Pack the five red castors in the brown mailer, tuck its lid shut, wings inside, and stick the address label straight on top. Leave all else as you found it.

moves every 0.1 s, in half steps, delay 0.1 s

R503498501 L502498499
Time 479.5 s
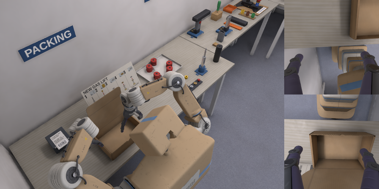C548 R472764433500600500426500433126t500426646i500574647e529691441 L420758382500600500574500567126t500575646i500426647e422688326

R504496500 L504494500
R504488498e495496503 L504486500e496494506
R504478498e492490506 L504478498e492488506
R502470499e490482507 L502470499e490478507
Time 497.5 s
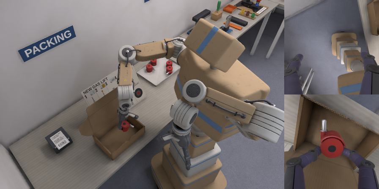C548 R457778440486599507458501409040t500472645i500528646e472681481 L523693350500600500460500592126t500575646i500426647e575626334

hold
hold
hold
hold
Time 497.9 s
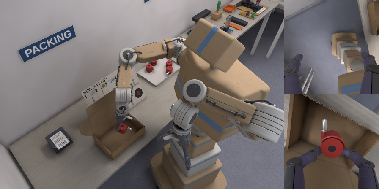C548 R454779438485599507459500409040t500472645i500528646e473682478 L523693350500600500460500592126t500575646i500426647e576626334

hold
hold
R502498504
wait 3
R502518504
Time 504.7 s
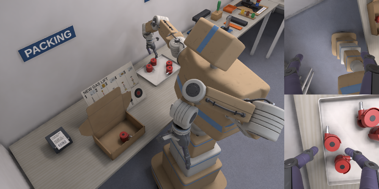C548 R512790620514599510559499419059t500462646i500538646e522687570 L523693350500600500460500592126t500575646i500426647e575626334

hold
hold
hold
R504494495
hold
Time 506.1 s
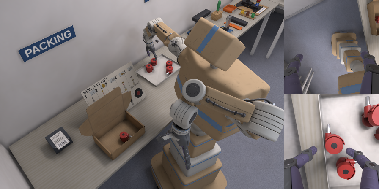C548 R511798621514598511559500419065t500459646i500540646e514693567 L522693350500600500460500592126t500575646i500426647e575626334

R505524493
R506512495
R504500498500500500500
hold
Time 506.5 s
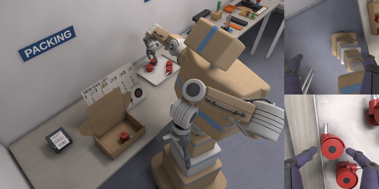C548 R512804620514599510559500419065t500459646i500540646e514701565 L523693350500600500460500592126t500575646i500426647e575626334

hold
Rt500505500i500495500
hold
Rt500505500
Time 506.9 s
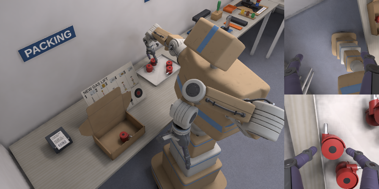C548 R512804620514598510559500419063t500460646i500540646e514701565 L522693350500600500460500592126t500575646i500426647e575626334

R503496496t500505500i500495500
Rt500505500i500495500
Rt500505500
Rt500505500i500495500
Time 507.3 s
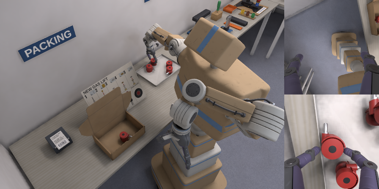C548 R511804620514599510559500419051t500467646i500534646e514701565 L523693350500600500460500592126t500575646i500426647e575626334

Rt500505500
Rt500501500i500499500
Rt500509498i500486497
Rt500517495i500474492
Rt500522492i500467488
Rt500521493i500469489
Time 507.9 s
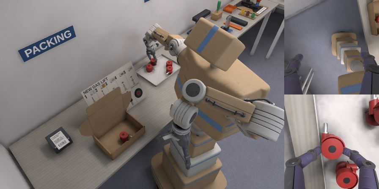C548 R512804620514599510559500419043t500471646i500530646e514701565 L522693350500600500460500592126t500575646i500426647e575626334

Rt500522492i500467488
Rt500522493
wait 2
R498476501
R499456503501500502500
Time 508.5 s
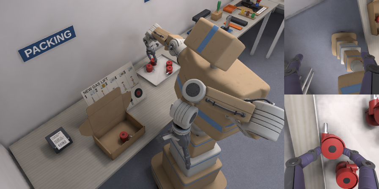C548 R511804620514598510559500419042t500472645i500530646e514701565 L523693350500600500460500592126t500575646i500426647e575626334

R503446501
R509436491
R508420485
R504416473499498498500
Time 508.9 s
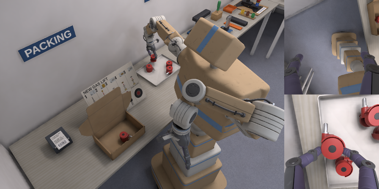C548 R512792619513599510559501419042t500472645i500530646e518687569 L522693350500600500460500592126t500575646i500426647e575626334

R504424446499494498500e540422504
R504446419497488499500
R504476402498486501500
R504502393500486500500
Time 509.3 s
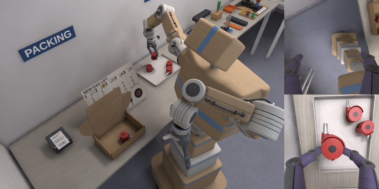C548 R513779606513599511564500423042t500472645i500530646e530670570 L523693350500600500460500592126t500575646i500426647e575626334

R502516394498486501500
R502522394498486501500
R501526392498486501500
R500530390497486499500
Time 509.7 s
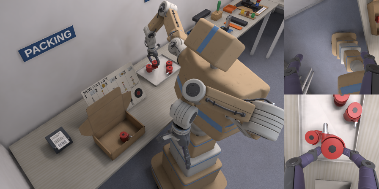C548 R513783583511599512572500431042t500472645i500530646e533665570 L522693350500600500460500592126t500575646i500426647e575626334

R497530392497488499500
R495528397498488501500
R493528394498486501500
R491524395498486501500
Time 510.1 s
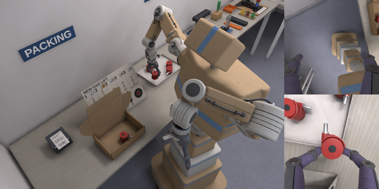C548 R511790559510599512579500438042t500472645i500530646e526672570 L522693350500600500460500592126t500575646i500426647e575626334

R488518392500486500500
R485514391500486500500
R481508393500486500500
R479502392499484498500
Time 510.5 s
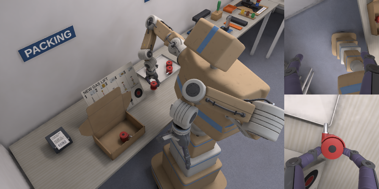C548 R508795536508599513585500447042t500472645i500530646e513686567 L522693350500600500460500592126t500575646i500426647e575626334

R476494391500484500500e413574430
R473486395500486500500e405548411
R469478395500486500500e403524397
R469472399500484500500e409502387
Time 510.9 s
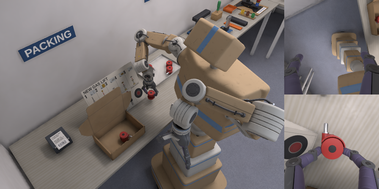C548 R502793512507599513591499458042t500472645i500530646e494701552 L522693350500600500460500592126t500575646i500426647e575626334

R467466400500484500500e419482384
R464462404502486499500e431462382
R461460405502486499500e445444387
R459458406500484500500e460434390
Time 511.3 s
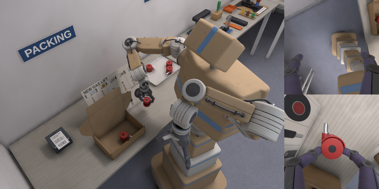C548 R493786491505599515595500469042t500472645i500530646e476698528 L522693350500600500460500592126t500575646i500426647e575626334

R456456406500484500500e471424396
R455460411500484500500e486426402
R449466409500484500500e496440403 Le496500502
R447478408500482500500e505468408
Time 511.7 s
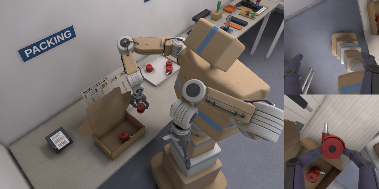C548 R483778470503599516598500480042t500472645i500530646e470682505 L522693350500600500460500592126t500575646i500426647e575626334

R446494411500482500500
R450502420498484501500
R463510440498488501500
R478508466499492503500
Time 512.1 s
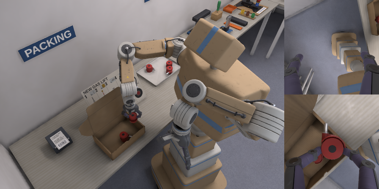C548 R471778452502599517600499493042t500472645i500530646e471678486 L523693350500600500460500592126t500575646i500426647e575626334

hold
R500498500
hold
hold
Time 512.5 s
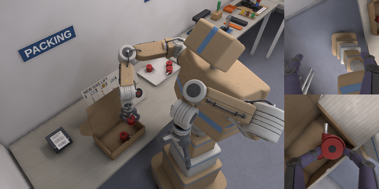C548 R469779449501599517600500495042t500472645i500530646e472680481 L523693350500600500460500592126t500575646i500426647e576626334

hold
hold
R502498504
R503500505
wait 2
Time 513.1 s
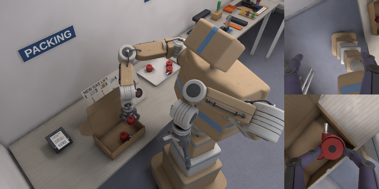C548 R469779449501599516600500495042t500472645i500530646e472680482 L523693350500600500460500592126t500575646i500426647e575626334

hold
R503518501502500499500
R503542501
R500562500
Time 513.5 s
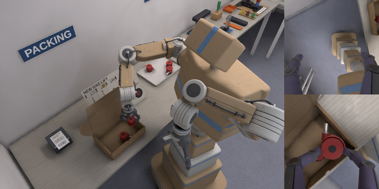C548 R469782449501599517600500495042t500472645i500530646e472681481 L523693350500600500460500592126t500575646i500426647e575626334

R500574500
R501570502
R502560504
R501542502
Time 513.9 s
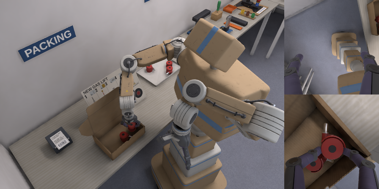C548 R469798449502598518600499495042t500472645i500530646e474692478 L523693350500600500460500592126t500575646i500426647e575626334

R503528501
R503514501
hold
hold
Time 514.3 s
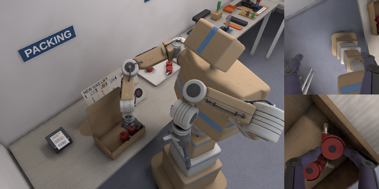C548 R469804449501598517600500495042t500472645i500530646e475698476 L523693350500600500460500592126t500575646i500426647e575626334

hold
Rt500511497i500483495
R503498501t500501500i500499500
Rt500498500i500502500
Rt500496500i500504500
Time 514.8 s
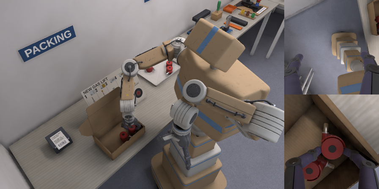C548 R469804449501599517600500495044t500470646i500531646e475698476 L523693350500600500460500592126t500575646i500426647e575626334

Rt500492500i500507500
Rt500492500i500507500
Rt500495500i500504500
Ri500501500
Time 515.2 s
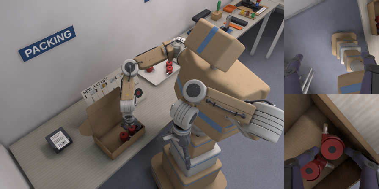C548 R469804449501598517600500495059t500462646i500538646e475698476 L523693350500600500460500592126t500575646i500426647e575626334

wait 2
R501482502
R501454502
R510432511500502500500e488448520
R523418527500504500500e484436535
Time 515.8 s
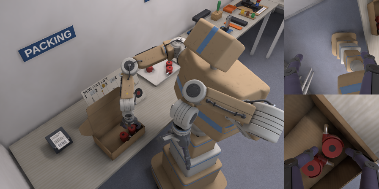C548 R469799449501599517600500495060t500462646i500538646e474695477 L523693350500600500460500592126t500575646i500426647e575626334

R540430547499506498500
R556464570501510497500
R563492585503512496500
R561502590503512496500
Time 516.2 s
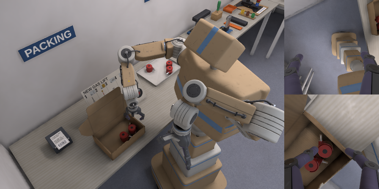C548 R477786459502599516600500490060t500462646i500538646e470685489 L523693350500600500460500592126t500575646i500426647e575626334

R557506594503514496500
R553506596503514496500
R548508599503514496500
R545508603504514498500e513508583
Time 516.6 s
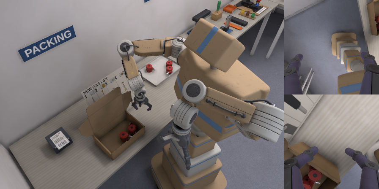C548 R489788479505598517598498480060t500462646i500538646e470687506 L523693350500600500460500592126t500575646i500426647e575626334

R541508603504514498500e524516596
R537508598503514496500e536520605
R536508601504514498500
R534508602504514498500
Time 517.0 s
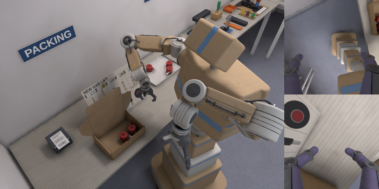C548 R498790501509598518595497470060t500462646i500538646e475690528 L523693350500600500460500592126t500575646i500426647e575626334

R535506603504514498500e579508615
R534504602504514498500e594506609
R534502602504514498500e603496596
R537502604504514500500e610488583
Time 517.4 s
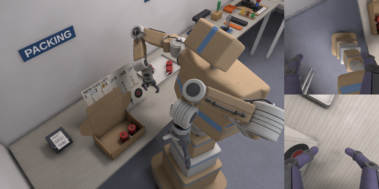C548 R505792524513597519591496460060t500462646i500538646e492692552 L523693350500600500460500592126t500575646i500426647e575626334

R539500603504514500500
R541496603505516497500
R542494600506516499500
R545494598504514500500
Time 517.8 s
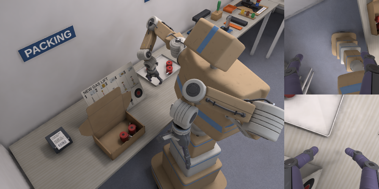C548 R513793547516597520586496449060t500462646i500538646e517688568 L523693350500600500460500592126t500575646i500426647e575626334

R547494597504514500500
R548492594504514500500
R550492594504514498500
R551492595505514497500
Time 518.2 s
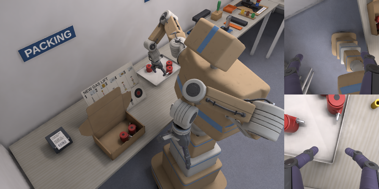C548 R523792568519596521580497440060t500462646i500538646e538682573 L523693350500600500460500592126t500575646i500426647e575626334

R550492594506512499500
R553490594506514499500
R553492594504514500500e532492497
R553494594506514499500e530508498
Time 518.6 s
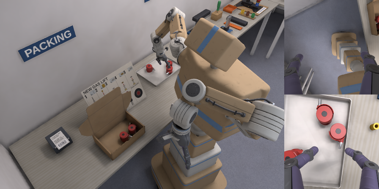C548 R534791590523595521573497432060t500462646i500538646e547678573 L522693350500600500460500592126t500575646i500426647e575626334

R544496578506512499500e520514499
R531496556504508500500
R517496534503504501500
R508498512
